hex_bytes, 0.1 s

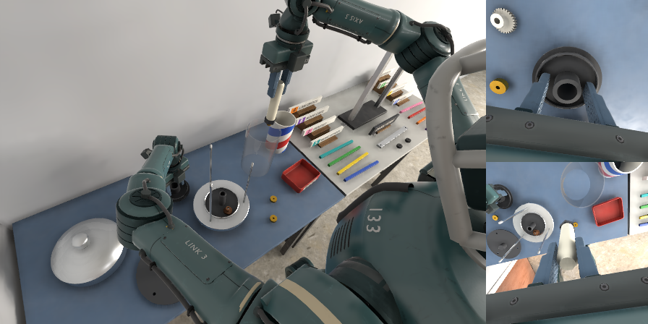R 126 345 526, 0 100 0, 83 0 55, 25. L -158 720 456, -1 100 0, 58 0 82, 49. Base. Camera 766, 9 77 63, 99 -11 0

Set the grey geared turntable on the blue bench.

800800800800800800DD880080080080080080086E800800800
